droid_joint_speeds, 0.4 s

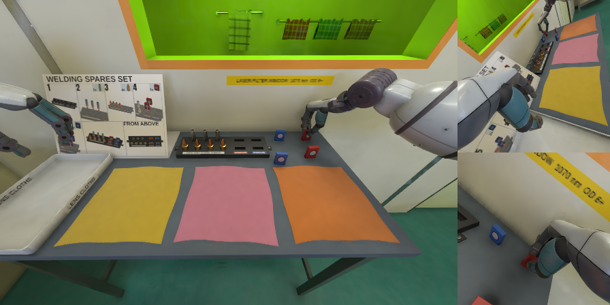R joints 110 64 -66 103 66 -62 27, 838 -343 51, 8 2 -100, 97 22 8, 9, tips 22 42 153, 30 72 155, 6 72 155. L joints 116 94 -59 117 115 -73 -24, 567 447 182, 0 0 -100, -66 75 0, 50, tips 21 -23 153, 30 -93 155, 5 -93 154. Torso joints 244. Base. Head 0 40. Camera 274 0 400, 77 0 -64, 0 -100 0

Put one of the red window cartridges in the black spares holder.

[0.01, 0.00, 0.01, 0.00, 0.01, -0.02, 0.00, 1.00, 0.000, 0.000, 0.000, 0.000, 0.000, 0.000, 0.000, 0.000, 0.000, 0.00, 0.00, 0.00, 0.00, 0.00, 0.00, 0.00, 0.58, 0.000, 0.000, 0.000, 0.000, 0.000, 0.000, 0.000, 0.000, 0.000, 0.000, 0.000, 0.000, 0.000, 0.00, 0.00]
